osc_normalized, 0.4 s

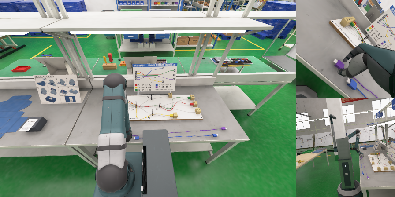R 86 -336 847, -2 1 -100, 6 -100 -1, 18, tips 15 24 125, 16 70 126, 6 43 74. Base. Head -92 46. Camera -62 92 1709, -2 -70 -72, -100 3 0

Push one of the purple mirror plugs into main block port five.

[-0.002, -0.002, -0.050, 0.000, 0.000, 0.000, 0.63, 0.000, 0.000, 0.000, 0.000, 0.000, 0.000, 0.000, 0.000, 0.000, 0.000, 0.000, 0.000, 0.000, 0.000]
